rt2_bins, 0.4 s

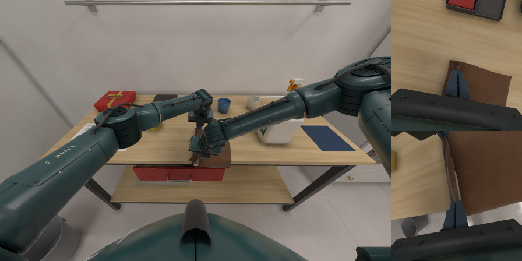R 464 -12 796, 40 22 -89, 0 -97 -24, 2. L 634 -17 795, 33 5 -94, -1 -100 -6, 2. Base. Head 0 42. Camera 113 0 1238, 74 0 -67, 0 -100 0

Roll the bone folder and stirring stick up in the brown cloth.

0 127 123 127 132 129 142 249 129 125 126 128 126 128 248 128 128 128 128 128
